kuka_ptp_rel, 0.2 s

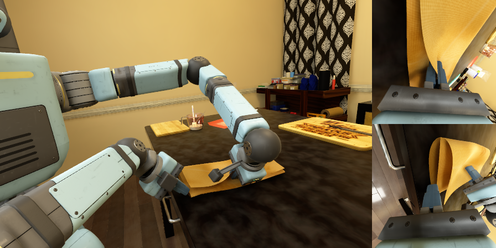R joints 74 -8 -98 98 -142 62 -30, 407 276 28, 37 56 -74, 40 62 67, 0. L joints 96 47 -121 97 92 -105 91, 521 408 17, -45 50 -74, -50 55 67, 2. Torso joints 295. Camera 645 -96 310, -47 85 -24, 88 46 -10

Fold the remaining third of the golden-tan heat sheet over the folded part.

R: PTP_REL {A1 1.13, A2 -1.86, A3 1.35, A4 2.35, A5 0.51, A6 4.63, A7 2.60}
L: GRIP(0.1)
